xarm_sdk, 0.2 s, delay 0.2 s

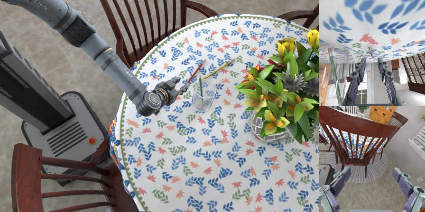R 599 -325 263, 30 82 -48, 95 -20 26, 106. L 353 565 51, -22 78 -59, -96 -28 -1, 32. Camera 716 248 997, -33 19 -93, 56 83 -3
right.set_servo_cartesian([599.0, -324.9, 263.4, 151.6, -56.8, 102.7])
right.set_gripper_position(850)
left.set_servo_cartesian([353.1, 565.3, 51.5, -179.4, 54.1, -73.6])
left.set_gripper_position(259)

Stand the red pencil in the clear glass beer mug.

right.set_servo_cartesian([599.1, -324.9, 263.3, 151.8, -56.8, 102.5])
left.set_servo_cartesian([347.7, 579.9, 20.6, -180.0, 53.9, -74.1])
left.set_gripper_position(257)
